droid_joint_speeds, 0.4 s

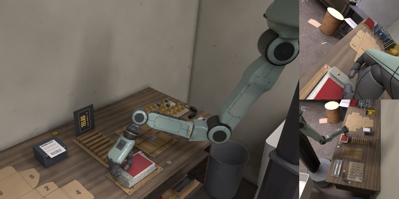R joints -52 17 86 27 -79 -52, 349 503 47, 5 -1 -100, -24 97 -2, 8, tips 23 36 129, 24 73 130, 8 53 80, -13 50 71. Torso joints 756. Base. Camera -426 928 899, 71 -52 -48, -57 -82 3

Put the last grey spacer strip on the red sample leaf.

[0.00, 0.00, 0.00, 0.01, 0.01, 0.00, 0.96, -0.002, -0.004, 0.003, -0.001, 0.006, 0.004, 0.000, 0.000, 0.000, 0.000, 0.000, 0.000, 0.000, 0.000, 0.000, 0.000]
